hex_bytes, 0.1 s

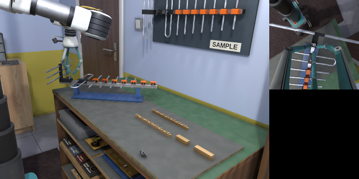R -357 304 1205, -9 99 5, 42 -1 91, 23, tips 0 -18 200, 15 9 199, -15 9 199. Base. Camera 453, 1 32 95, 100 -2 0

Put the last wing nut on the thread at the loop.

6FF7778017F77FE82FDE1800800800800800800800800800800800800
